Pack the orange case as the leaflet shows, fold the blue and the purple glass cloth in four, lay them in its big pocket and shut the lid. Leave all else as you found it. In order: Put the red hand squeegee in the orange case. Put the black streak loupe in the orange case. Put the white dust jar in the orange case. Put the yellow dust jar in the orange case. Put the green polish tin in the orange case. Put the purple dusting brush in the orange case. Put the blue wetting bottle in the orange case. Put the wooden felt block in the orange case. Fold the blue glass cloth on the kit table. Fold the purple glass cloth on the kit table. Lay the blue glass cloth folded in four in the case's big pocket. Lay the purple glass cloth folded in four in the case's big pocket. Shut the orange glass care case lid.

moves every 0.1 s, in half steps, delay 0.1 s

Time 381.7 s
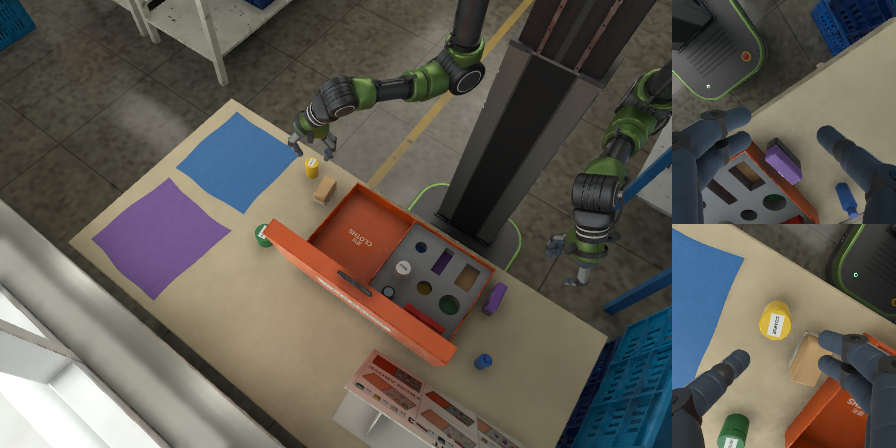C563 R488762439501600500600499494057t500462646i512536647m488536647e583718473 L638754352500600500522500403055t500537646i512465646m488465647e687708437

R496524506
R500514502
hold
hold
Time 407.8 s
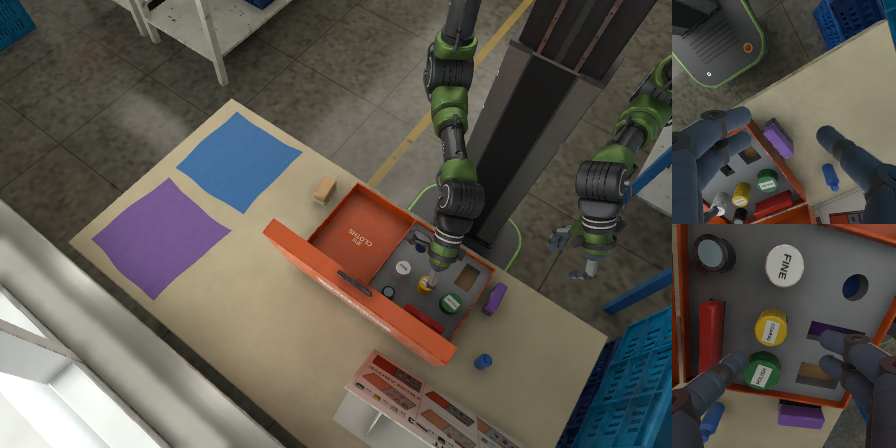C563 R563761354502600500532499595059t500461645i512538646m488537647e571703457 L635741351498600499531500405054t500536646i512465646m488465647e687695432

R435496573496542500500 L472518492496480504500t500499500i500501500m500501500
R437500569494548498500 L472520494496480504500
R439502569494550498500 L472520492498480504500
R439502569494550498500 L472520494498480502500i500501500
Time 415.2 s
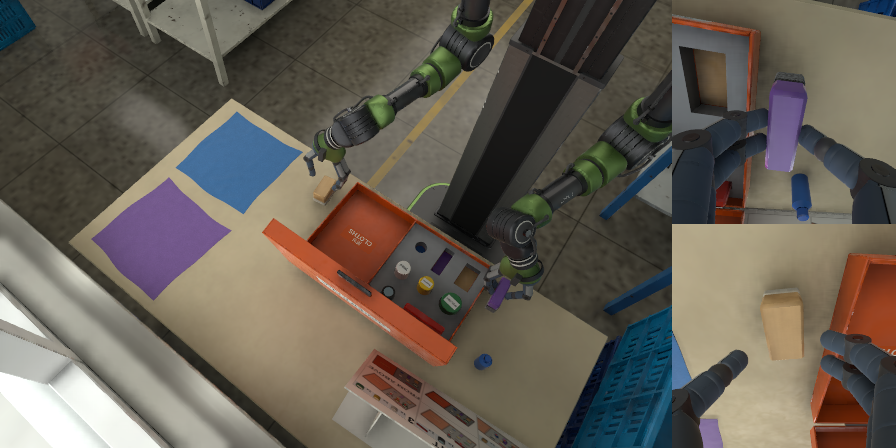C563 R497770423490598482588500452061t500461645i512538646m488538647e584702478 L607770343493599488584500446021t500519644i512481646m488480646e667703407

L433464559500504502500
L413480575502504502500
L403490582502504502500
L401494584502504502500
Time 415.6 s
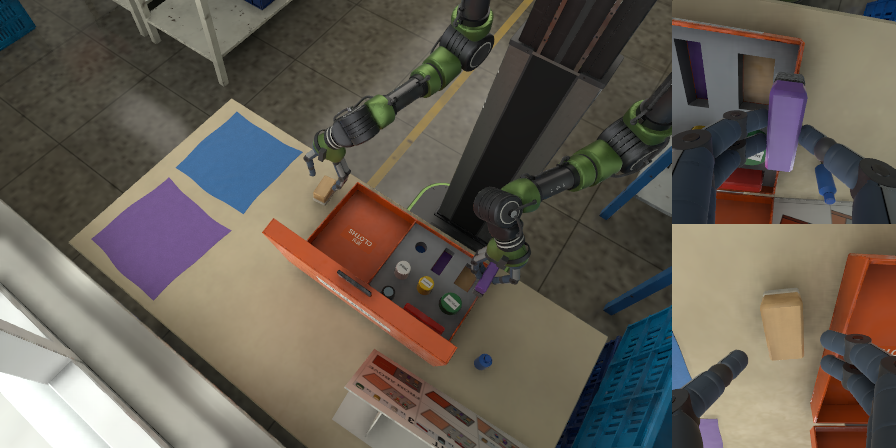C563 R497770423490598482588500452061t500461645i512538646m488538647e584702478 L596764351491599488583501444021t500519644i512481646m488480646e665704405

L405498583502504502500
L417504575502504502500
L431512561502504504500
L455526541
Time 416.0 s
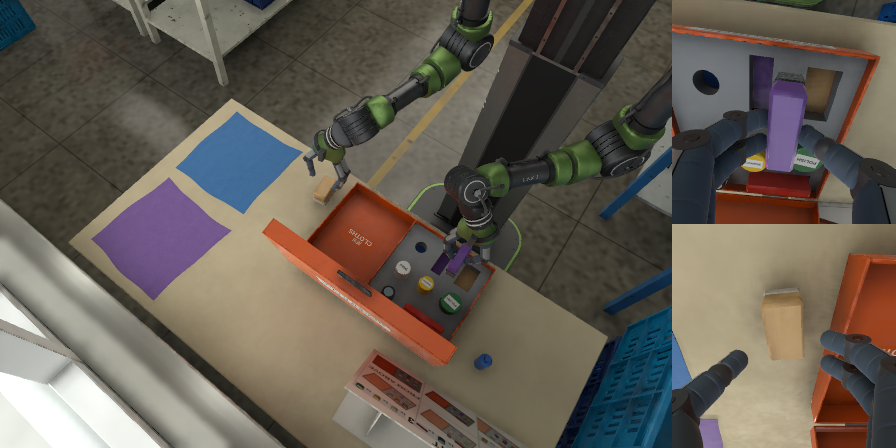C563 R497770423490598482588500452061t500461645i512538646m488538647e584702478 L581764364491599489582501443021t500519644i512481646m488480646e657704401

L476538524502502502500
L490540512
L498534504
L500522502
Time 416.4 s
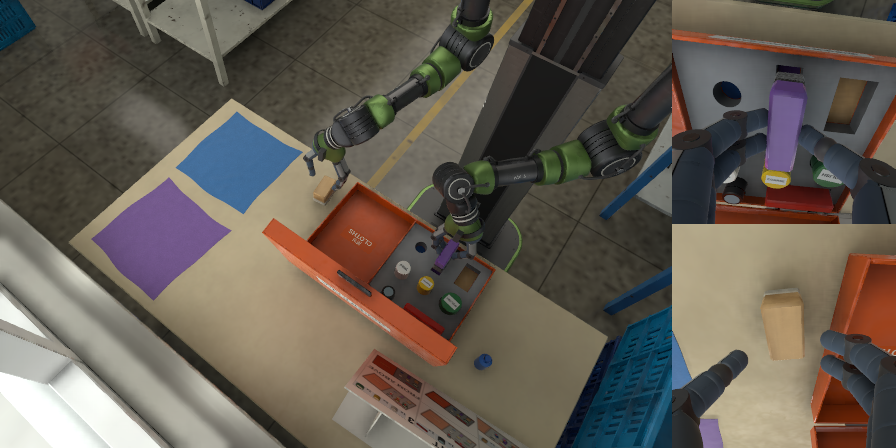C563 R497770423490598482588500452061t500461645i512538646m488538647e584702478 L577770368490599490581502442021t500519644i512481646m488480646e652704400

hold
hold
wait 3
L504500500502500502500
hold
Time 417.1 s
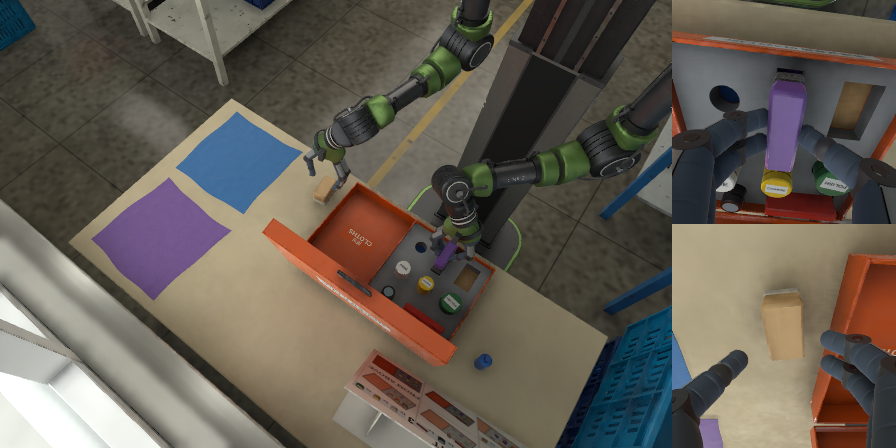C563 R497770423490598482588500452061t500461645i512538646m488538647e584702478 L577772368489599490581503442021t500519644i512481646m488480646e652703400

L504502498504500502500
hold
L502504500
L502504500
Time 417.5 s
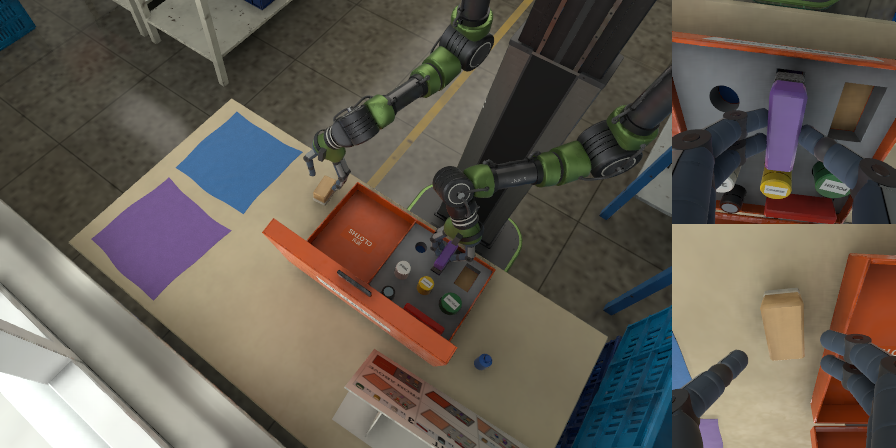C563 R497770423490598482588500452061t500461645i512538646m488538647e584702478 L577772368488599492581504442021t500519644i512481646m488480646e652704400

hold
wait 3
L504500502
L504502502
L502504502
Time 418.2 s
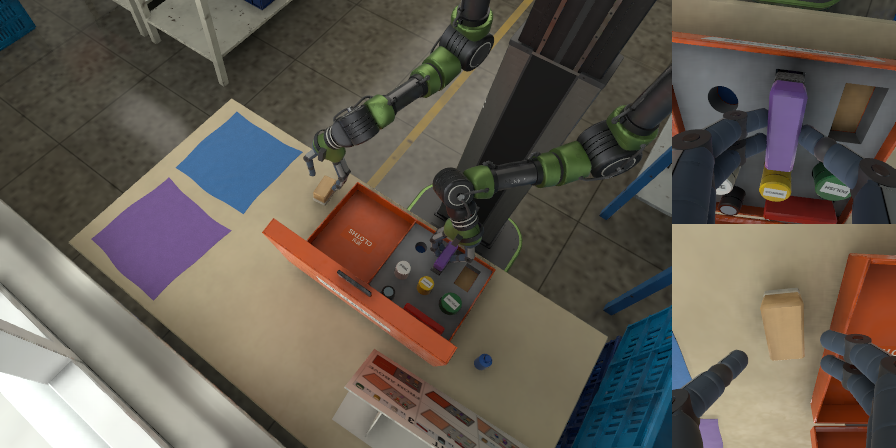C563 R497770423490598482588500452061t500461645i512538646m488538647e584702478 L577773368488599492581505442021t500519644i512481646m488480646e652704400

L502508502
L502510502t500492498i500509496m500508497
L502512502
L502514500
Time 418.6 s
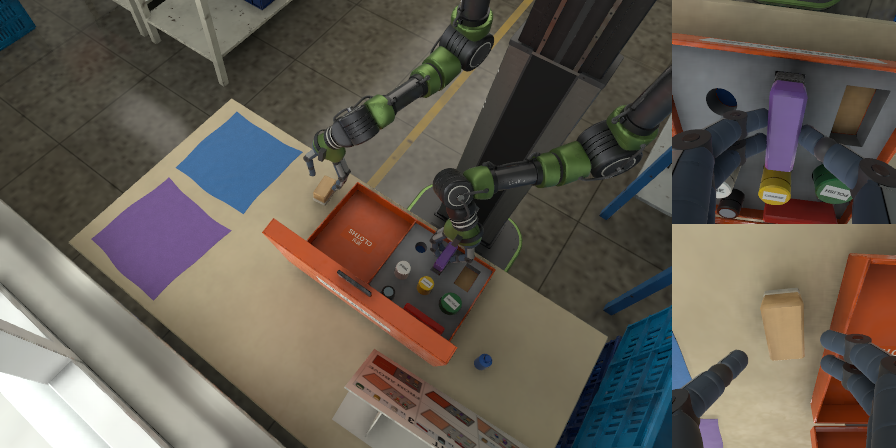C563 R497770423490598482588500452061t500461645i512538646m488538647e584702478 L577774368488599492581505442021t500519644i512481646m488480646e652704400

L502516500
L502516500
L502516502
L502514502
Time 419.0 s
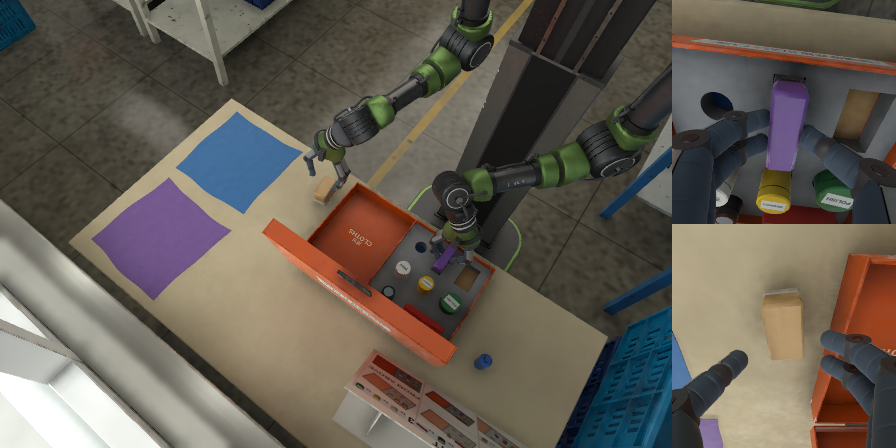C563 R497770423490598482588500452061t500461645i512538646m488538647e584702478 L577777368488599492581505442021t500520644i512482645m488481645e652703400

hold
hold
hold
hold
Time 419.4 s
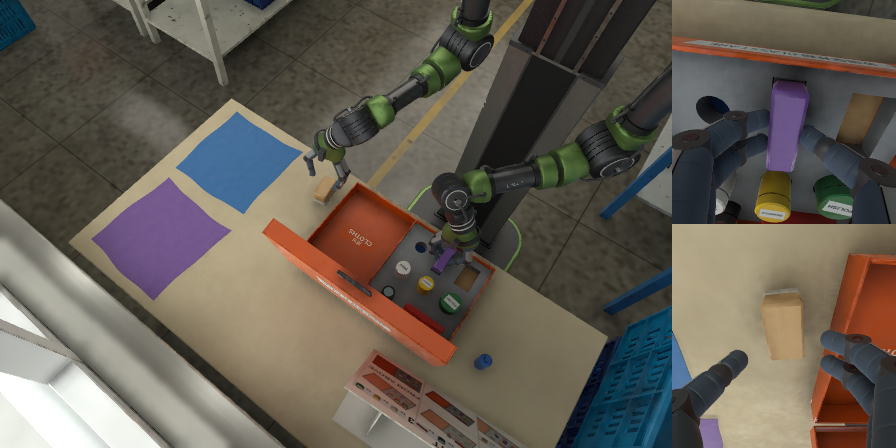C563 R497770423490598482588500452061t500461645i512538646m488538647e584702478 L577778368488599492581505442021t500520644i512482645m488481645e652703400

Lt500490497i500508498m500507498
Lt500495499i500504499m500503499
Lt500501500i500501500m500501500
Lt500502500i500499500m500499500
Lt500503500i500497500m500497500
Lt500503500i500496500m500496500
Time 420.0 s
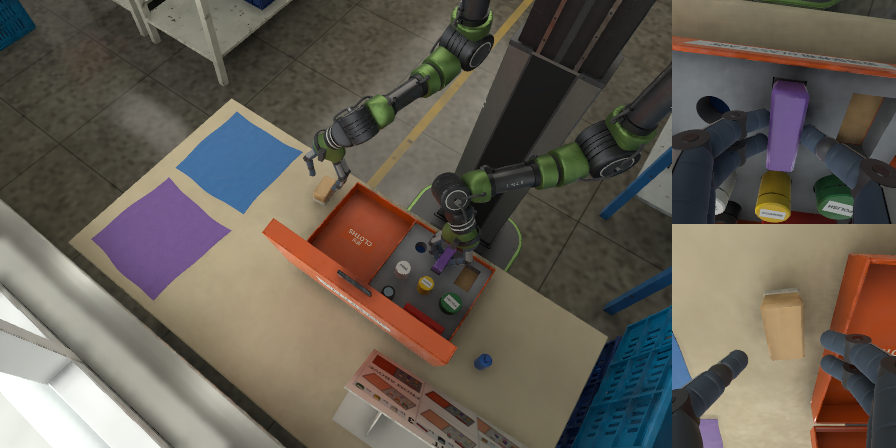C563 R497770423490598482588500452061t500461645i512538646m488538647e584702478 L577778368488599492581505442024t500522645i512481646m488480645e652703400

L502500500t500503500
Lt500503500i500496500m500497500
Lt500503501m500497501
Li500497501
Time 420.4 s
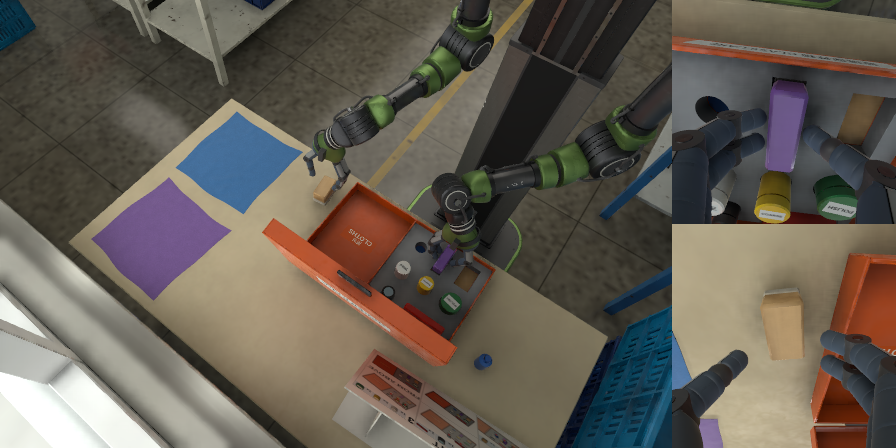C563 R497770423490598482588500452061t500461645i512538646m488538647e584702478 L577779368488599492581505442032t500525645i512477646m488476645e652703400

Lm500498501
Lt500501500
Li500499500
Lm500499500
hold
L502496502
L502486502
L502472500t500501500i500499500m500499500
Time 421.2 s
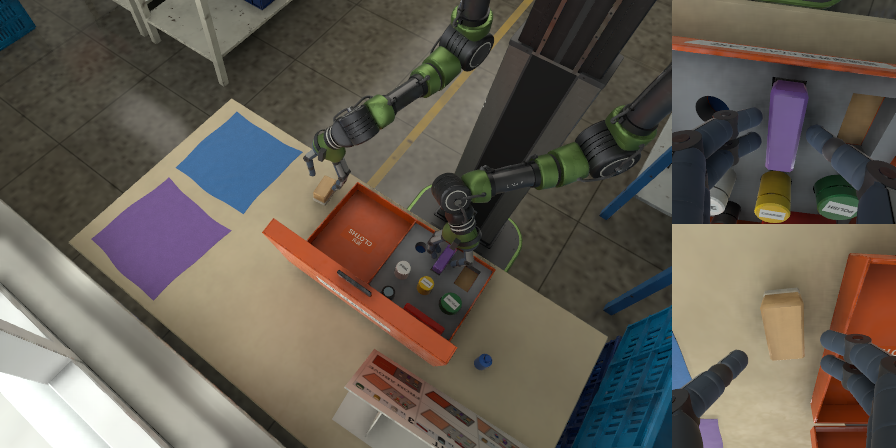C563 R497770423490598482588500452061t500461645i512538646m488538647e584702478 L577778368488599492581505442037t500527645i512474647m488474647e652703400

L502452500
L504436496500502500500t500502500i500498500m500498500
L512432482500506498500
L525436462500512496500t500502500i500498500m500498500
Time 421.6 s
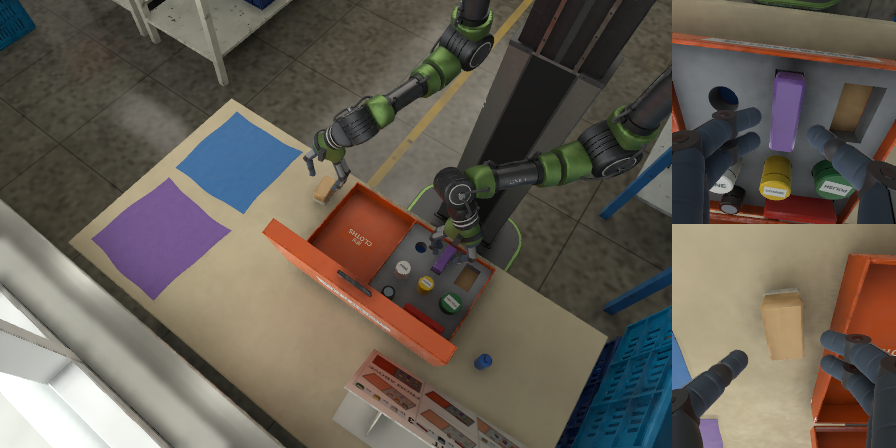C563 R497770423490598482588500452061t500461645i512538646m488538647e584702478 L577771367488599492581505441039t500529645i512473647m488472647e653704400

L541454435500518494500
L555470413502526494500t500503500i500497500m500497500
L564484397502530494500t500502500i500498500m500498500
L570490389502532492500t500503500i500497500m500497500
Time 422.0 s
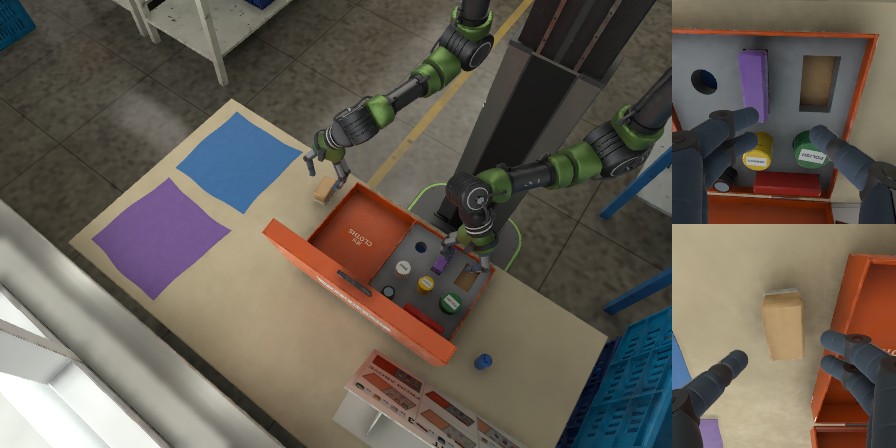C563 R497770423490598482588500452061t500461645i512538646m488538647e584702478 L583764357490599494574503433043t500531645i512470647m488470647e656704401

L570492387500532492500
Rm500499500 L568494385500532492500t500503500i500497500m500497500
R502506500 L556494383500534492500t500502500m500498500
R502514500t500501500i500499500 L542496381500534492500t500502500i500498500m500498500
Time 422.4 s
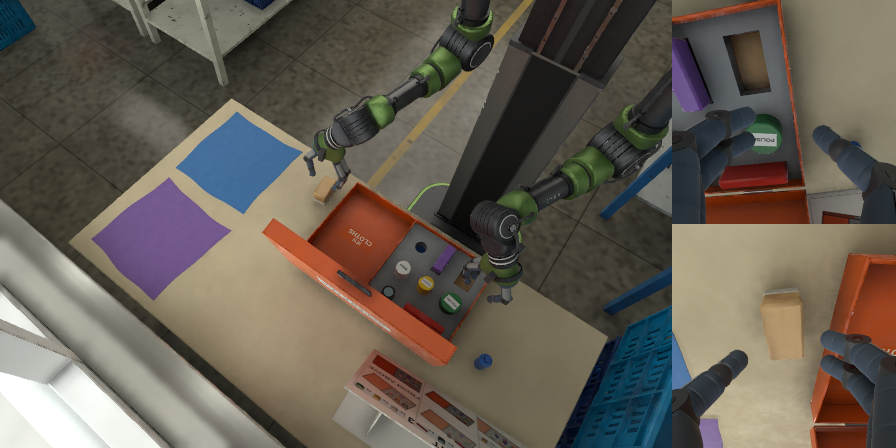C563 R497770423490598482588500452061t500461645i512538646m488538647e584702478 L594763339494600497561502421049t500534645i512468647m488468647e659704401

R502520500t500504500i500497500m500497500 L522498376500534492500
R502524500t500503500 L504500374500534494500t500502500i500498500m500498500
R502524500t500504500i500497500m500496500 L490502374500534494500t500501500
R502524500t500501500m500498500 L484504380500532494500
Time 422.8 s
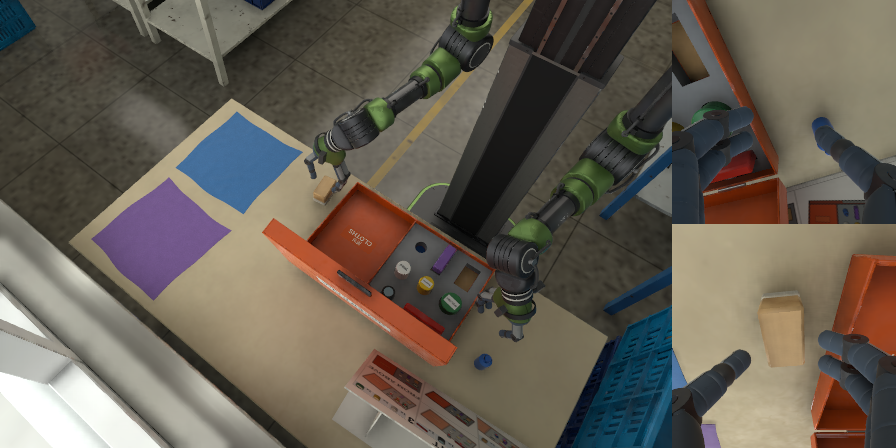C563 R497774423490598482588500452056t500463645i512536646m488536647e584702478 L597763319497600500546501411052t500535645i512466647m488466647e654703396

R502524500 L484510400500528496500
R502524500t500501500 L489518424500520496500
R502524500i500499500 L495526454498512498500
R502522502 L498530478498506500500
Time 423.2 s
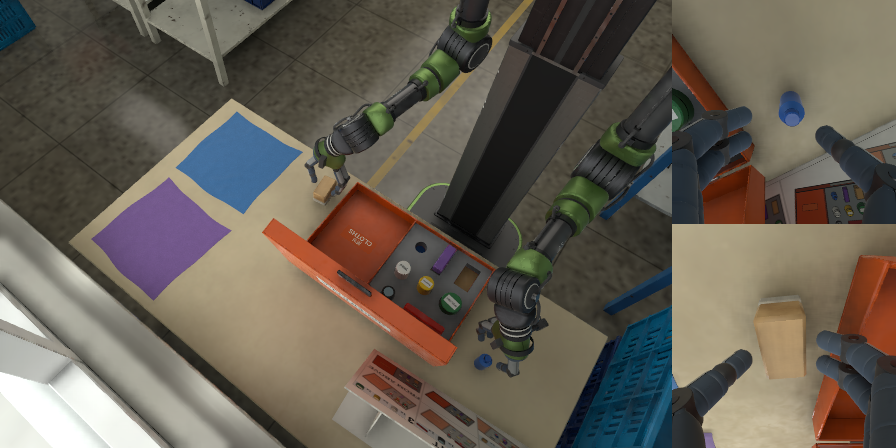C563 R497778423490598482588500452053t500465645i512535647m488535647e583703478 L594765304500600501532501405053t500535645i512465647m488465646e646701386

L500524492
hold
R500502502
hold
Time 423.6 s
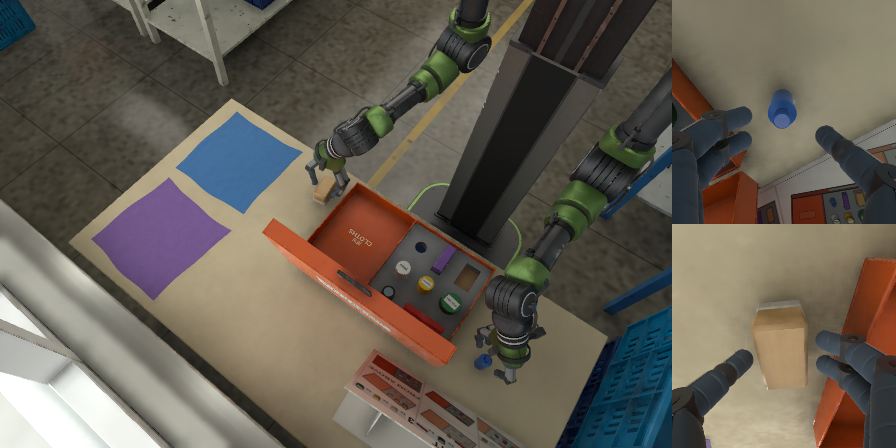C563 R497780423490598482588500452052t500465645i512534647m488535647e583703477 L594769302500600500530500405053t500535645i512465647m488465646e644701384

L500500502
hold
L502506502t500498500i500502500m500502500
L502514502t500494499i500504499m500504499
L502524502t500498500i500502500m500501500
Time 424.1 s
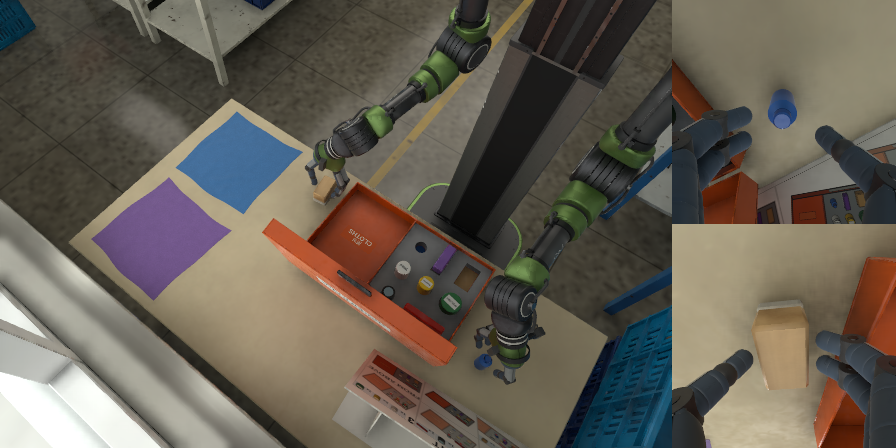C563 R497780423490598482588500452052t500465645i512534647m488535647e583703477 L594769302500600500530500405052t500535645i512466647m488466646e644701384

L502532502t500494499i500505499m500505499
L502536502t500499500i500501500m500501500
L502538502t500494499i500504500m500504500
L502536502t500500501i500499501m500500501
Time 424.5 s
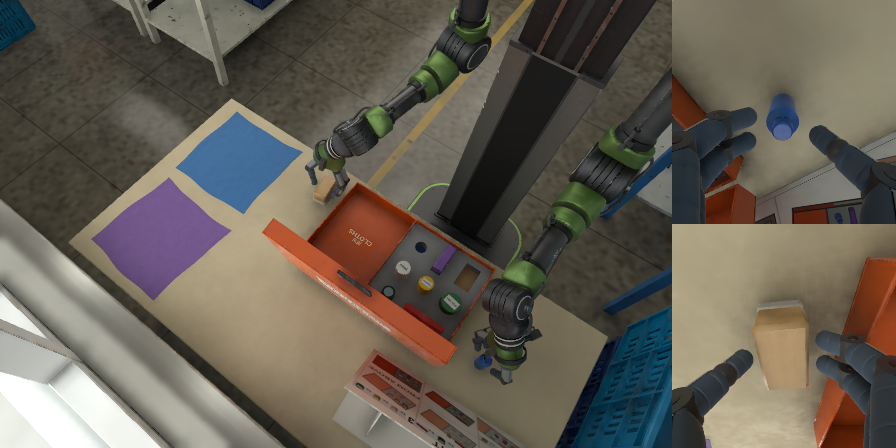C563 R497780423490598482588500452052t500465645i512534647m488535647e583703477 L594774302500600500530500405044t500530645i512470646m488469646e644701383

L502532502t500496500i500503500m500503500
L502524502t500502501i500501501m500501501
L502514500i500501500m500501500
hold
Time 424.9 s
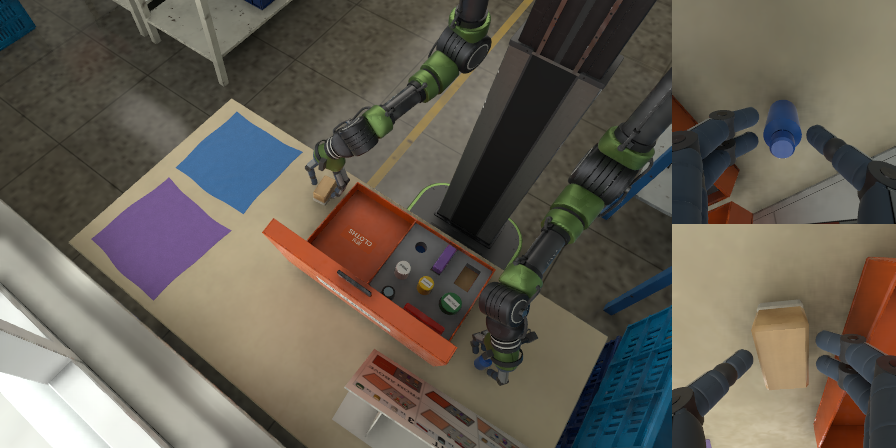C563 R497780423490598482588500452052t500465645i512534647m488535647e583703477 L594779302500600500531500405040t500528645i512471647m488471647e643700382

hold
hold
Lt500496500i500504500m500504500
Lt500488500i500512500m500512500
Lt500488500
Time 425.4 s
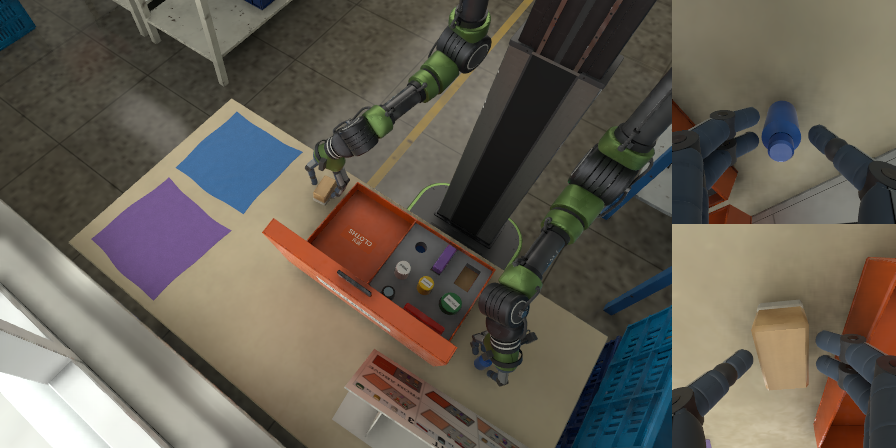C563 R497780423490598482588500452052t500465645i512534647m488535647e583703477 L594780302500600500531500405039t500528646i512473647m488473646e643700382

Lt500488500i500512500m500512500
Lt500499499i500501499m500501499
Lt500494497i500503498m500503498
Lt500489495i500507497m500507497
Lt500487495i500509497m500509497
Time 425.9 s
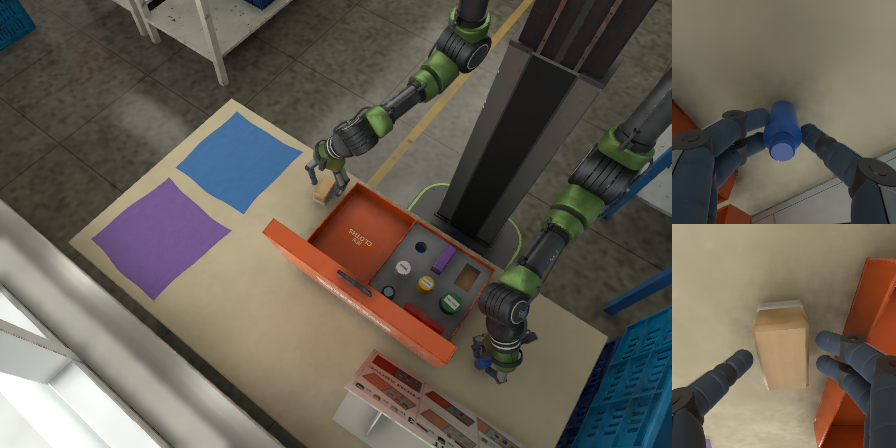C563 R497780423490598482588500452052t500465645i512534647m488535647e583703477 L594780302500600500531500405024t500521646i512480647m488480647e643700382

L500498502i500510497m500510497
hold
Lm500511497
Li500510497
hold
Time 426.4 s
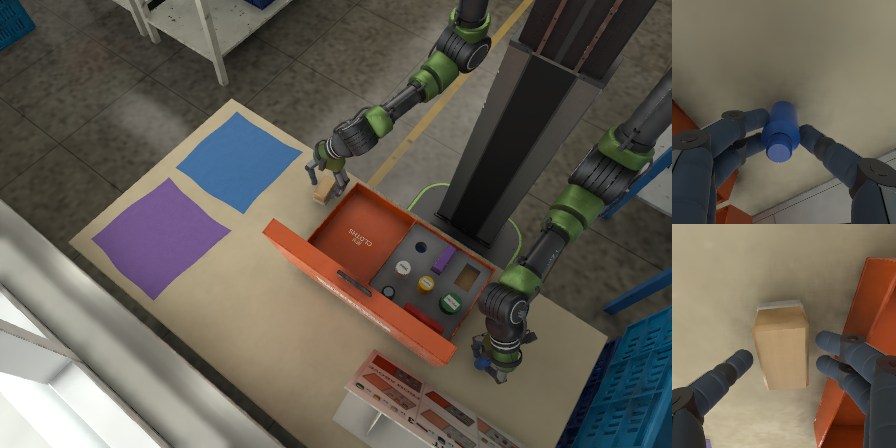C563 R497780423490598482588500452052t500465645i512534647m488535647e583703477 L594780302500600500531500405022t500519645i512480646m488480646e643700382

hold
L502486500
L502472500
L502454502
L500440502
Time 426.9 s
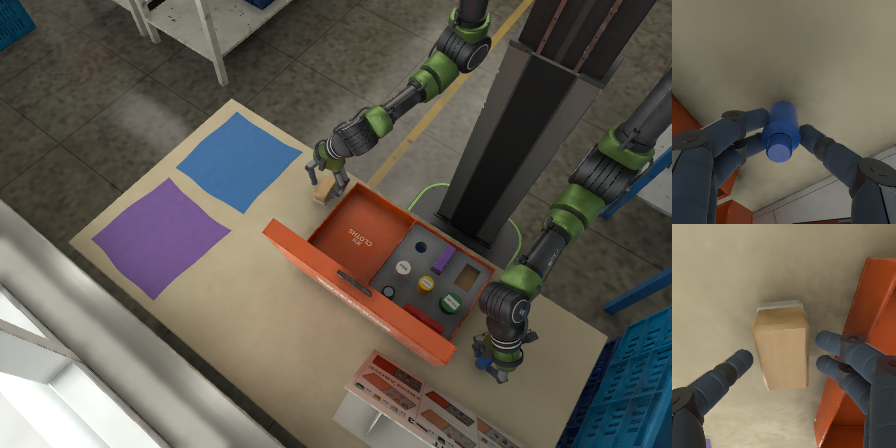C563 R497780423490598482588500452052t500465645i512534647m488535647e583703477 L594778302500600500530500405022t500519645i512480646m488480646e643700382

L500428506500502500500
L496422514500504500500
L487428534500510500500
L477440558502518500500
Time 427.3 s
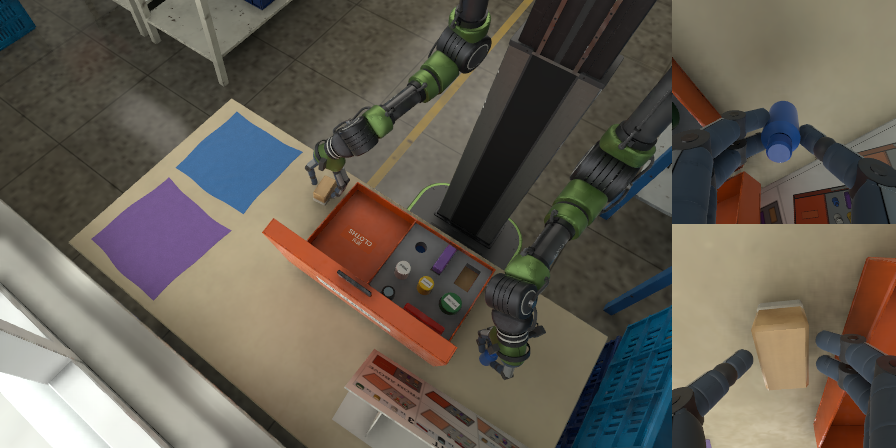C563 R497780423490598482588500452052t500465645i512534647m488535647e583703477 L594767303500600500529500404022t500519645i512480646m488480646e645701384

L467462583502528500500
L458478603502534500500
L452490615502538500500
L450494621502540500500
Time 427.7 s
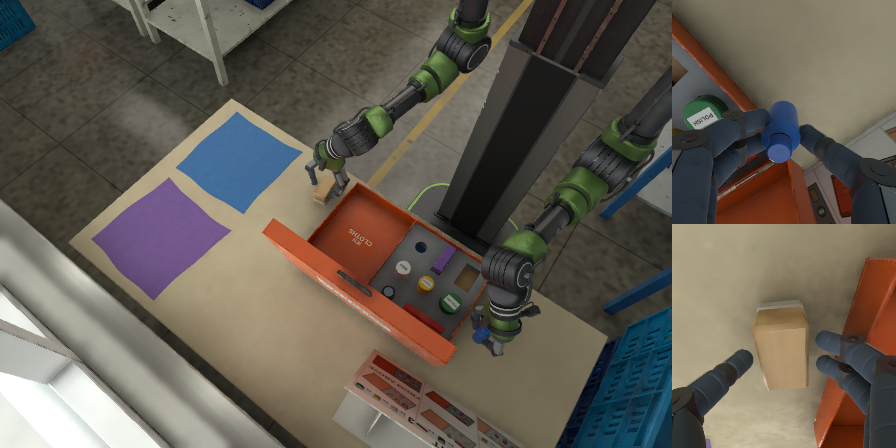C563 R497780423490598482588500452052t500465645i512534647m488535647e583703477 L588761316500600500515500401022t500519645i512480646m488480646e648702391

L450496621504540502500
L452496621504540502500
L452496621504540502500
L450496621502540500500
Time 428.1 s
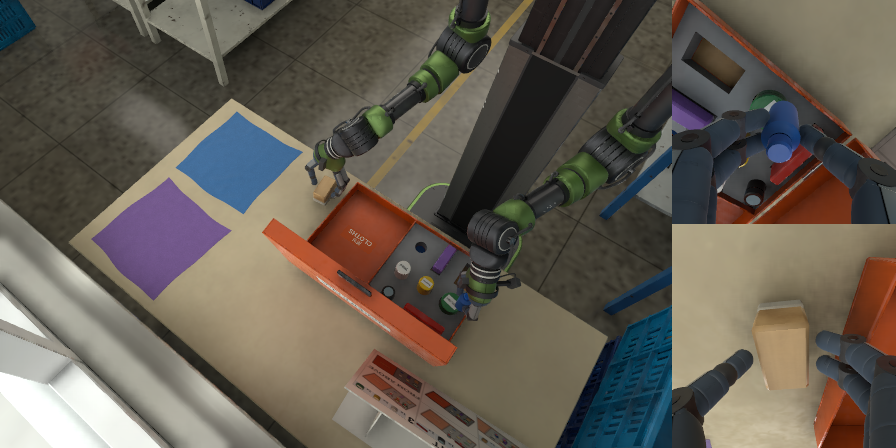C563 R497780423490598482588500452052t500465645i512534647m488535647e583703477 L580760335500600502493502400022t500519645i512480646m488480646e654704398

L450496623502540500500
L450496621502540502500
L452496621504540502500
L452496619504540502500
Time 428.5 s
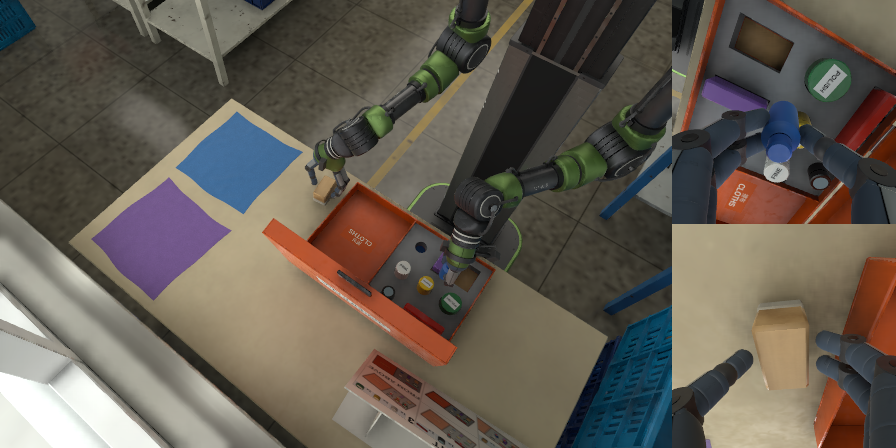C563 R497780423490598482588500452052t500465645i512534647m488535647e583703477 L572760354501600502471502404022t500519645i512480646m488480646e657704401

L454500613504538500500
L458508603504534500500
L469526580502526500500
L479542554502518502500
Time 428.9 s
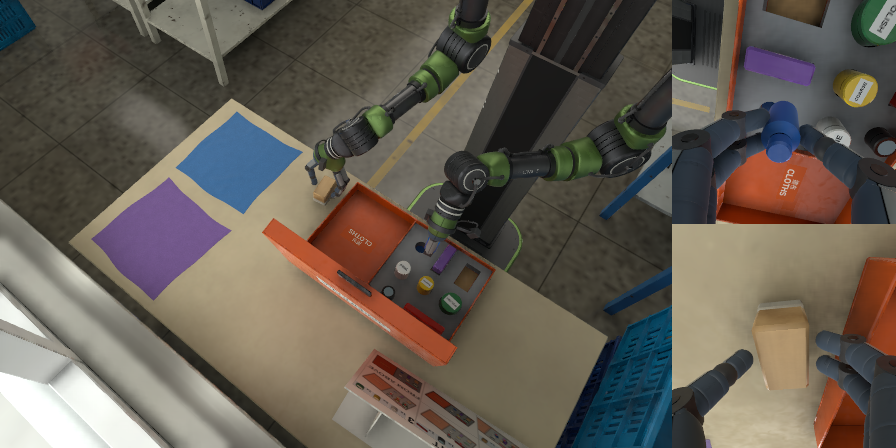C563 R497780423490598482588500452052t500465645i512534647m488535647e583703477 L565760372501600503452504412022t500519645i512480646m488480646e658704401

L490552528
L498554514
L502548504
L502538502
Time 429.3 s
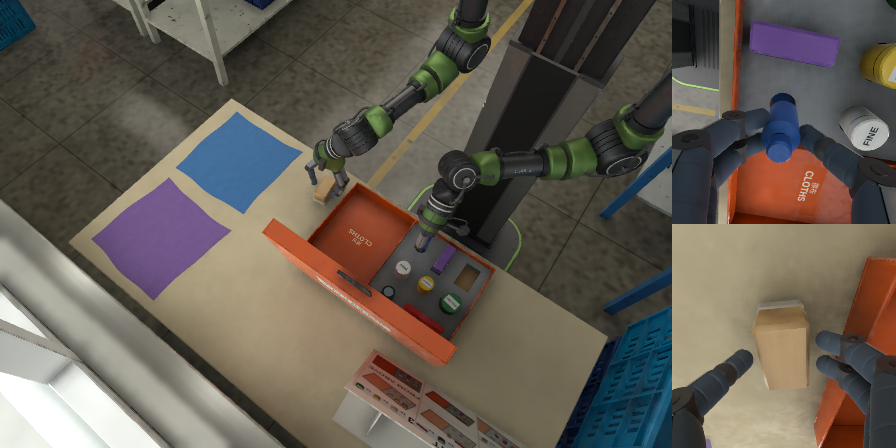C563 R497780423490598482588500452052t500465645i512534647m488535647e583703477 L562768377501600504447504415022t500519645i512480646m488480646e657704401

Lt500490497m500511496
hold
L502502500
hold
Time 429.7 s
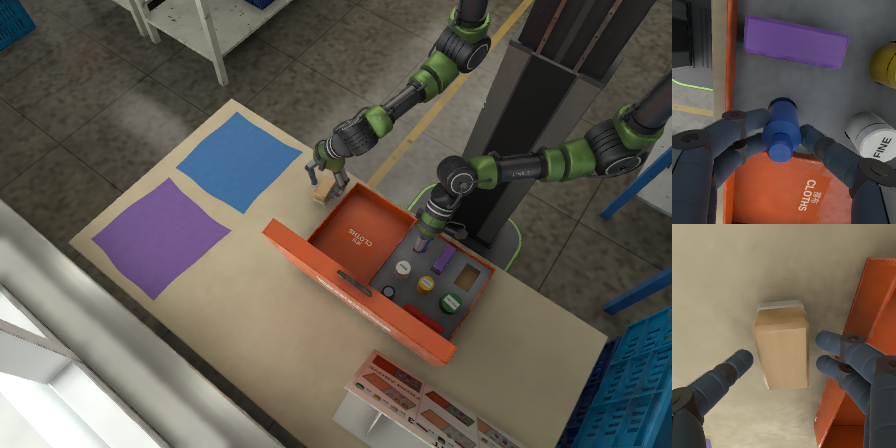C563 R497780423490598482588500452052t500465645i512534647m488535647e583703477 L562772377501600504447504415022t500519645i512480646m488481646e656704401

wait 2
L504500502
L504500502498500500500
L504502504
hold
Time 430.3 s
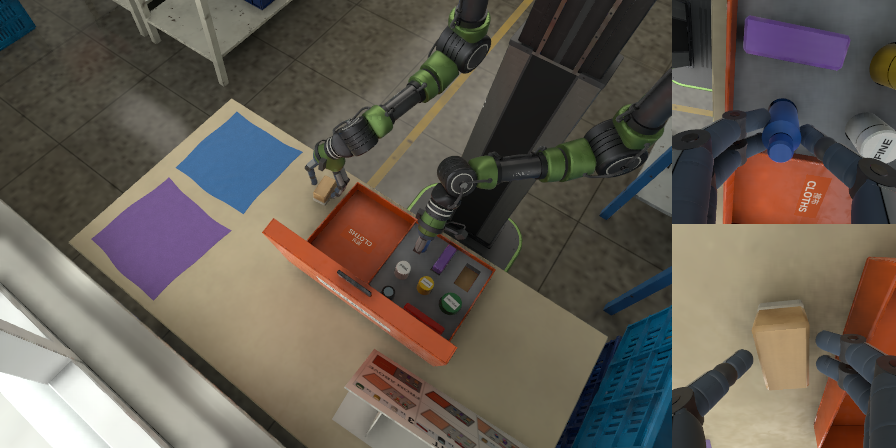C563 R497780423490598482588500452052t500465645i512534647m488535647e583703477 L563772377501600504447503415022t500520645i512480646m488481646e656704401

L502504504498500500500
L502504502
hold
hold
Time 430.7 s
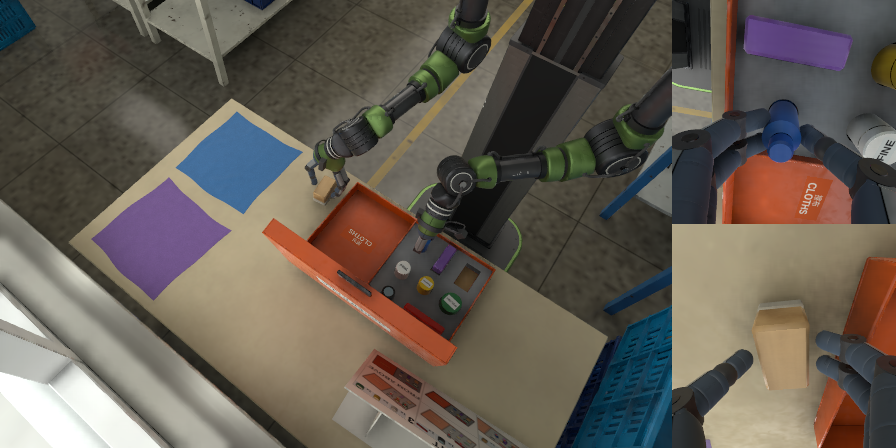C563 R497780423490598482588500452052t500465645i512534647m488535647e583703477 L563773377501600503447503415022t500520645i512480646m488481646e656704401

hold
L502500502
hold
L502502502
L502504502
L502508500
L502510500
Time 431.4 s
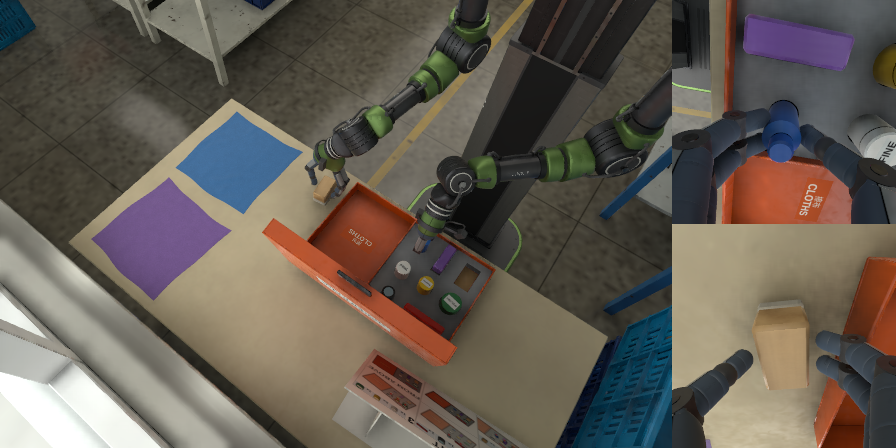C563 R497780423490598482588500452052t500465645i512534647m488535647e583703477 L563774377501600503447503415022t500520645i512480646m488481646e656704401

L502512500
L502514502
L502516502
L502516502
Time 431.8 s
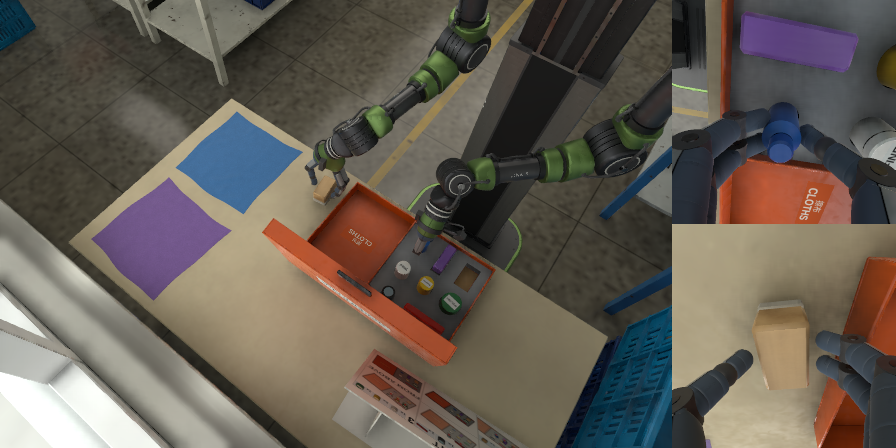C563 R497780423490598482588500452052t500465645i512534647m488535647e583703477 L563776377501600503447503415022t500520645i512480646m488481646e656704401

L502514500
L502514500
hold
hold
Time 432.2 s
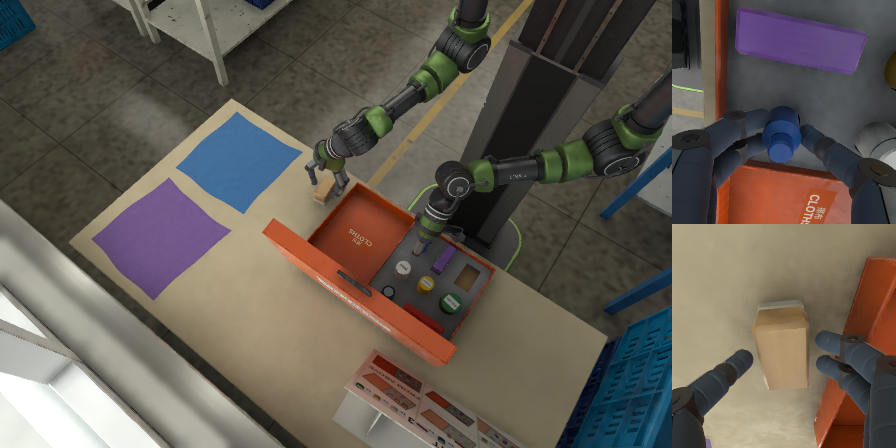C563 R497780423490598482588500452052t500465645i512534647m488535647e583703477 L563779377501600503447503415022t500520645i512480646m488481646e655704401

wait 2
Lt500495498i500505498m500505498
Lt500499500i500501500m500501500
Lt500502500i500498500m500498500
Lt500503500i500497500m500497500
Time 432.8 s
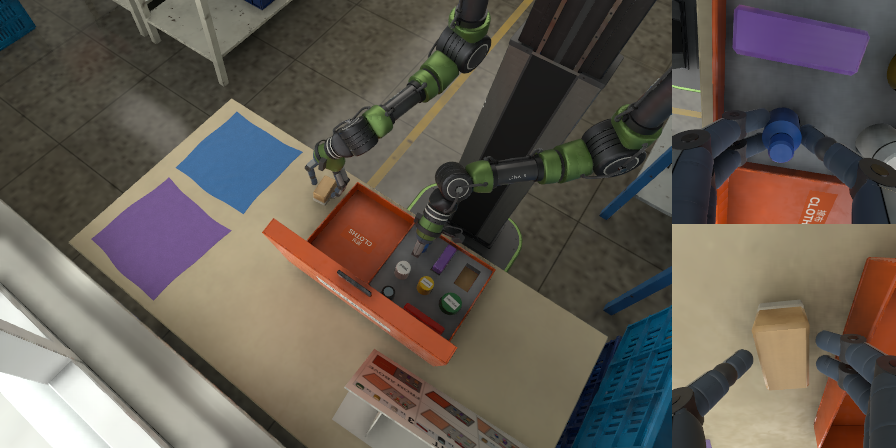C563 R497780423490598482588500452052t500465645i512534647m488535647e583703477 L563779377501600503447503415023t500520645i512480646m488480646e655704401

Lt500504500i500496500m500496500
Lt500505500i500495500m500495500
hold
Lt500503500
